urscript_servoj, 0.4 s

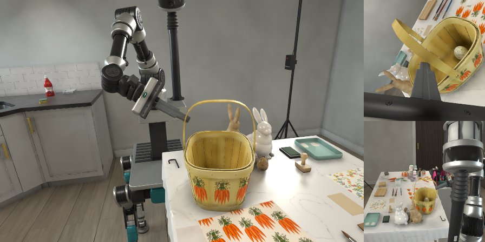R joints 21 33 8 97 63 67 -64, 585 90 245, 24 83 -50, 36 -56 -75, 0. Torso joints 288. Camera 1286 -13 489, -93 12 -34, 14 99 -5
servoj([0.3675, 0.5800, 0.1345, 1.6991, 1.1067, 1.1744, -1.1251])
rq_move(255)
set_torso([0.288])

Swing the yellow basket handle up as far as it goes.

servoj([0.4492, 0.4025, 0.1166, 1.8915, 1.0920, 1.2427, -1.1775])
rq_move(133)
